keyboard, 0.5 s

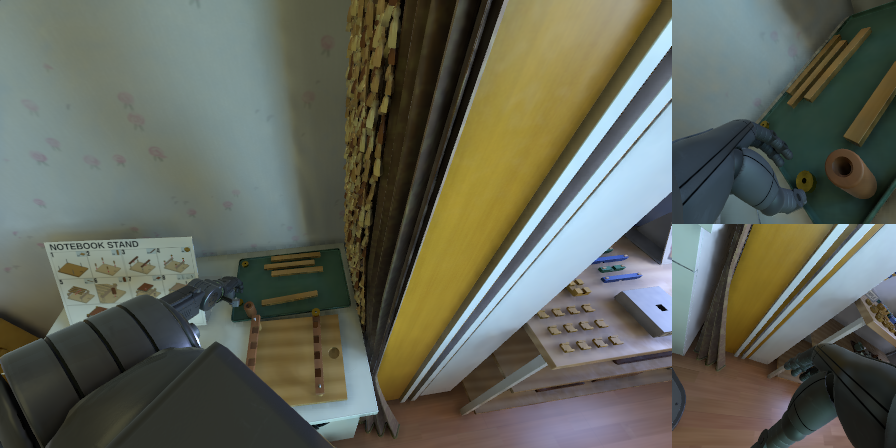R 312 862 -93, -3 100 -9, 31 10 95, 81, tips 13 -10 103, 18 89 104, 3 90 105, -11 90 102, -24 88 86. L -330 793 460, 0 100 0, -7 0 -100, 34, tips 13 -16 105, 20 -63 106, 5 -63 105, -8 -34 55, -18 -33 50. Base. Head 35 45. Camera 1596, 0 70 71, 100 0 0

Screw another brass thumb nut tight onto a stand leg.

L> a1 f20
